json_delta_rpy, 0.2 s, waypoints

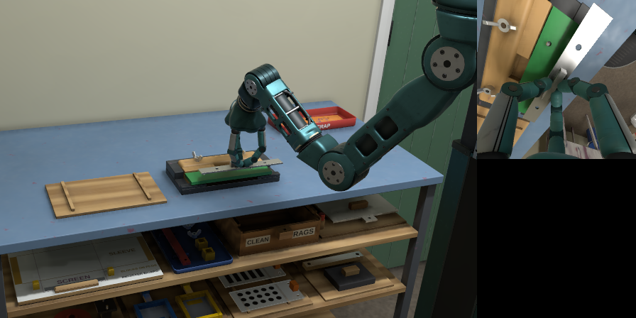R 283 -438 79, 0 0 -100, 0 100 0, 8, tips 0 -16 152, 9 5 149, -9 5 150. Base. Camera 921 876 772, -39 -82 -43, -91 40 7

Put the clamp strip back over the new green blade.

{"arm": {"position": {"x": 14.9, "y": -28.4, "z": 0.0}, "rotation": {"roll": -0.5, "pitch": -0.1, "yaw": 0.0}, "grip": 0.00, "thumb": {"thumb_x": 0.0, "thumb_y": 14.4, "thumb_z": -7.4}, "index": {"index_x": -2.0, "index_y": -7.0, "index_z": -2.5}, "middle": {"middle_x": 3.0, "middle_y": -8.0, "middle_z": -3.0}}, "base": {"forward": 0.2, "left": 0.0, "turn_left": 0.0}}
